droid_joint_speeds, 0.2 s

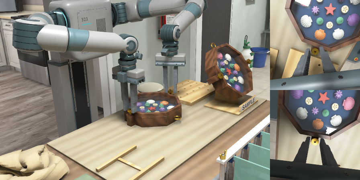R joints 95 41 -105 113 -90 78 158, 555 -191 83, 0 0 -100, 100 6 0, 30. L joints 100 24 -110 108 -86 72 -158, 552 74 84, 0 0 -100, -87 -50 0, 29. Torso joints 653. Base. Camera 1359 -962 566, -66 66 -34, 72 69 -5

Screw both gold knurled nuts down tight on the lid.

[-0.01, 0.02, 0.00, 0.03, -0.05, -0.01, -1.40, 0.77, 0.03, -0.02, -0.05, -0.01, 0.03, -0.04, 1.42, 0.77, 0.002, 0.000, 0.000, 0.00]
